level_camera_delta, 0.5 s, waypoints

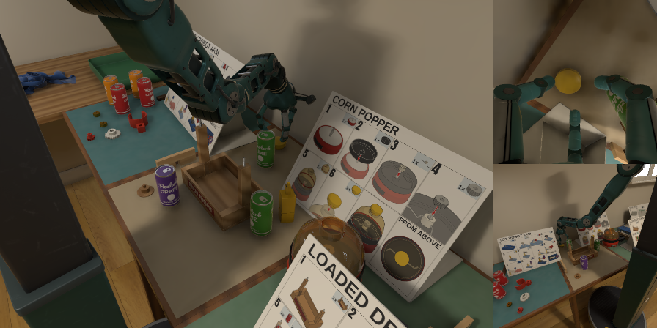R 94 604 967, 0 100 0, -72 0 -70, 66, tips 0 -42 152, 35 20 152, -36 21 153. Base. Camera 1455, -1 60 80, 100 1 0

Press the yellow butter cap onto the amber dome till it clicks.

R503521511500508501501t500500500i500500500m500500500 B500500500
